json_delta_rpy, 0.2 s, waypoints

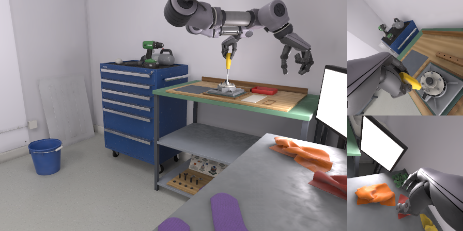R 380 -400 1120, 0 0 -100, 98 -18 0, 41, tips 15 19 124, 23 75 126, 5 75 125, -11 40 66, -27 38 59. L 410 380 1105, -5 -2 -100, 49 -87 -1, 20, tips 15 -28 124, 22 -64 125, 5 -62 125, -12 -43 56, -28 -40 50. Base. Camera -206 -1330 1243, 15 95 -29, 99 -15 1

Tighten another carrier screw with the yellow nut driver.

{"right": {"position": {"x": -0.2, "y": 0.0, "z": -0.1}, "rotation": {"roll": 0.1, "pitch": 0.0, "yaw": -0.1}, "thumb": {"thumb_x": -0.4, "thumb_y": -0.1, "thumb_z": 0.3}, "index": {"index_x": 0.3, "index_y": 0.1, "index_z": 0.0}, "middle": {"middle_x": 0.0, "middle_y": 0.7, "middle_z": 0.0}, "ring": {"ring_x": -0.1, "ring_y": 0.0, "ring_z": 0.1}, "little": {"little_x": -0.3, "little_y": -0.1, "little_z": -0.3}}, "left": {"position": {"x": -0.6, "y": -0.2, "z": -3.0}, "rotation": {"roll": -0.5, "pitch": -0.2, "yaw": -18.0}, "grip": 0.05, "thumb": {"thumb_x": 6.0, "thumb_y": -37.1, "thumb_z": -16.1}, "index": {"index_x": -2.0, "index_y": 23.6, "index_z": -9.6}, "middle": {"middle_x": 0.0, "middle_y": 13.7, "middle_z": -6.2}, "ring": {"ring_x": 0.1, "ring_y": 0.0, "ring_z": -0.1}, "little": {"little_x": 0.2, "little_y": -0.1, "little_z": -0.1}}, "base": {"forward": 0.0, "left": 0.1, "turn_left": 0.0}}
